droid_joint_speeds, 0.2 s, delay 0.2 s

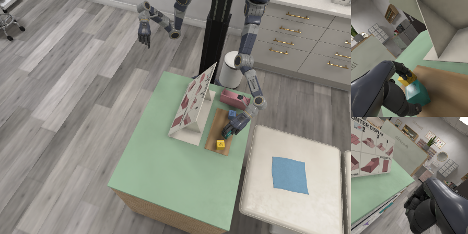R joints 93 17 -32 120 73 -99 -45, 364 -356 217, 39 16 -91, 84 35 42, 0, tips 21 44 81, 18 48 125, 6 43 74, -10 41 66, -23 39 60. L joints 11 48 25 39 39 -61 -78, 703 264 55, 31 -21 -93, -77 51 -37, 65, tips 15 -7 125, 23 -87 125, 6 -87 125, -10 -40 66, -22 -39 60. Torso joints 647. Base. Camera 1375 147 1209, -49 -15 -86, -32 95 2

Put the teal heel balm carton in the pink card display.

[0.00, 0.00, 0.00, 0.00, 0.00, 0.00, 0.00, 1.00, 0.000, 0.000, 0.000, 0.000, 0.000, 0.000, 0.000, 0.000, 0.000, 0.000, 0.000, 0.000, 0.000, 0.000, 0.000, 0.01, 0.00, 0.00, -0.03, 0.01, 0.02, -0.03, 0.32, 0.000, 0.000, 0.000, 0.000, 0.000, 0.000, 0.000, 0.000, 0.000, 0.000, 0.000, 0.000, 0.000, 0.000, 0.000, 0.000, 0.000, 0.000, 0.00]
